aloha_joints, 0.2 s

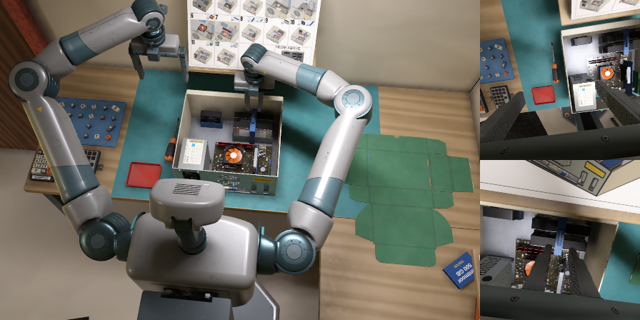R joints 103 23 -103 89 -78 82 -117, 650 -97 1057, -1 0 -100, 0 -100 0, 30. L joints 122 33 -99 92 117 -98 58, 599 182 1269, 0 0 -100, 0 -100 0, 128. Torso joints 761. Base. Camera -242 -151 2401, 45 5 -89, 10 -100 -1
[2.125, 0.580, -1.728, 1.601, 2.033, -1.708, 1.017, 1.00, 1.793, 0.410, -1.806, 1.549, -1.356, 1.438, -2.040, 0.23, 0.761, 0.000, 0.000, 0.000]

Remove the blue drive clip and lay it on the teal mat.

[2.126, 0.581, -1.728, 1.603, 2.034, -1.708, 1.018, 1.00, 1.785, 0.403, -1.808, 1.540, -1.369, 1.427, -2.042, 0.23, 0.761, 0.000, 0.000, 0.000]
